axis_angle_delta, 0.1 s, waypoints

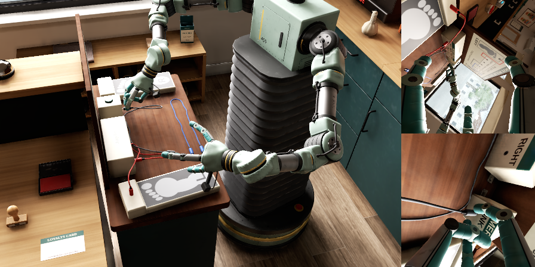R 618 -196 47, 59 2 -80, 77 -31 56, 31, tips 0 28 102, 19 10 146, -19 10 146. L 630 285 231, 44 -85 -28, 86 30 42, 142, tips 0 82 147, 71 -41 147, -71 -41 147. Base. Camera 1048 1058 1122, -38 -62 -68, -87 50 3

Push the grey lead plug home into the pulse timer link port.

right position: 0.0 0.0 0.0; rotation: -0.23 0.61 0.76 0.7; gripper: 3.1; thumb: 0.0 0.0 0.0; index: -0.1 0.0 0.0; middle: -0.1 0.0 0.0
left position: 0.0 0.0 0.0; rotation: 0.80 -0.60 -0.02 0.2
base: 0.0 0.0 0.0
